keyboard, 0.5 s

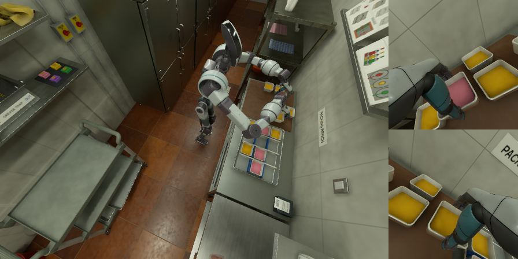R 925 1172 790, 1 100 -1, 93 -1 -37, 98, tips 22 -1 154, 30 117 155, 6 118 155. L 1036 1171 1066, 0 100 1, -93 -1 36, 98, tips 22 1 154, 29 -117 155, 5 -118 154. Base. Camera 1288, 3 89 46, 100 -3 0

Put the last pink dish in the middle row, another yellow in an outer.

R> a60 r23 s67 x14 L> a45 r23 s76 x15
